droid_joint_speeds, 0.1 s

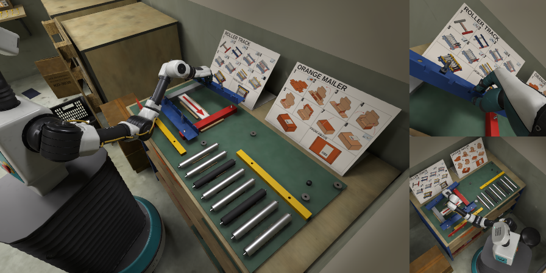R joints 59 -1 72 -24 -71 24, 740 -294 130, 29 -15 -94, 84 -43 33, 0, tips 15 39 125, 23 52 126, 8 54 125, -10 43 56, -22 42 51. Torso joints 212. Base. Camera -102 -780 757, 58 37 -73, 47 -88 -6

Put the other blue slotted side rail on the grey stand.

[0.00, 0.00, 0.00, 0.00, 0.00, 0.00, 1.00, 0.000, 0.000, 0.000, 0.000, 0.000, 0.000, 0.000, 0.000, 0.000, 0.000, 0.000, 0.000, 0.000, 0.000, 0.000, 0.000, 0.000, 0.000, 0.00]
